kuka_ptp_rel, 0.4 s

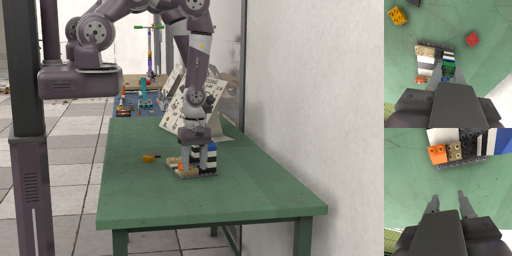R joints 11 47 39 101 1 -6 -104, 337 -244 64, -1 0 -100, 100 2 -1, 48. L joints -30 51 26 81 1 21 120, 426 -25 115, 0 -1 -100, 100 2 0, 31. Torso joints 791. Base. Camera -101 -1500 480, 32 92 -22, 95 -33 0

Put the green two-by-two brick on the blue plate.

R: PTP_REL {A1 -0.03, A2 0.05, A3 -0.06, A4 -0.07, A5 0.07, A6 0.11, A7 -0.04}
L: PTP_REL {A1 0.12, A2 0.56, A3 0.04, A4 -0.40, A5 0.05, A6 -0.17, A7 -0.17}
L: GRIP(0.4)
